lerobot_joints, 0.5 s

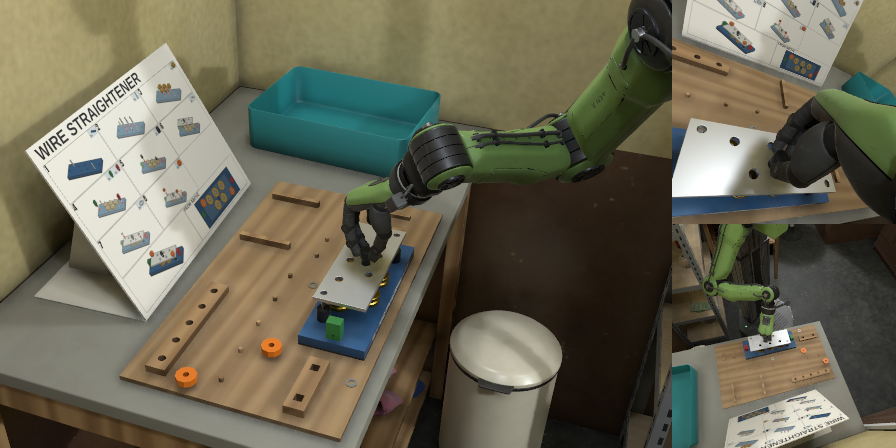R joints -13 37 129 -101 75, 365 -368 102, 0 -1 -100, 48 -88 1, 10, tips 15 34 124, 24 59 125, 6 59 125, -10 43 55. Torso joints 757. Base. Camera 699 574 808, -24 -80 -55, -96 28 2
{"j1.pos": -12.6, "j2.pos": 37.0, "j3.pos": 128.6, "j4.pos": -101.3, "j5.pos": 74.6, "grip.pos": 11, "thumb_x.pos": 15.0, "thumb_y.pos": 33.9, "thumb_z.pos": 124.5, "index_x.pos": 24.1, "index_y.pos": 59.1, "index_z.pos": 125.4, "middle_x.pos": 6.0, "middle_y.pos": 59.1, "middle_z.pos": 125.0, "ring_x.pos": -9.9, "ring_y.pos": 42.8, "ring_z.pos": 55.4, "t1.pos": 757.0, "forward.pos": 0.0, "left.pos": 0.0, "turn_left.pos": 0.0}

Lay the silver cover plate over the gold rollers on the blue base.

{"j1.pos": -13.2, "j2.pos": 36.8, "j3.pos": 128.1, "j4.pos": -99.7, "j5.pos": 74.0, "grip.pos": 0, "thumb_x.pos": 17.4, "thumb_y.pos": 50.5, "thumb_z.pos": 118.9, "index_x.pos": 22.4, "index_y.pos": 50.0, "index_z.pos": 122.5, "middle_x.pos": 6.0, "middle_y.pos": 51.4, "middle_z.pos": 121.7, "ring_x.pos": -9.9, "ring_y.pos": 42.0, "ring_z.pos": 56.0, "t1.pos": 757.1, "forward.pos": 0.0, "left.pos": 0.0, "turn_left.pos": 0.0}
